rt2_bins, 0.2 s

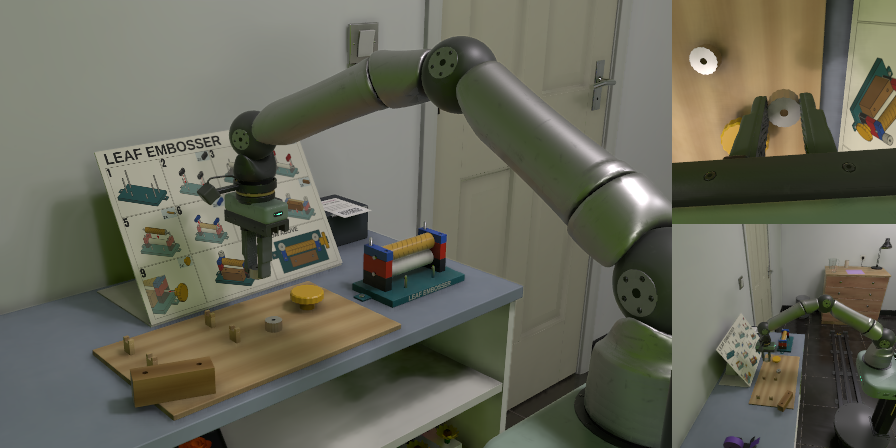R 703 58 84, 0 0 -100, 100 5 0, 25. Base. Camera -312 778 576, 71 -63 -32, -66 -75 0

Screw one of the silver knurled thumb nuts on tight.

0 121 97 151 127 127 160 255 128 128 128
